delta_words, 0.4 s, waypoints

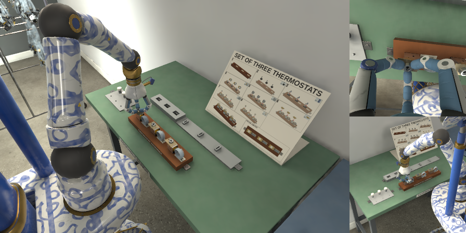R -173 646 801, 0 100 0, 24 0 -97, 15, tips 0 -16 132, 14 7 132, -13 7 133. Base. Camera 1559, -1 65 76, 100 2 0

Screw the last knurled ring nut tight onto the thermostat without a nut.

R up 1 ccw 15 open 6t500497500i503502500m497502500
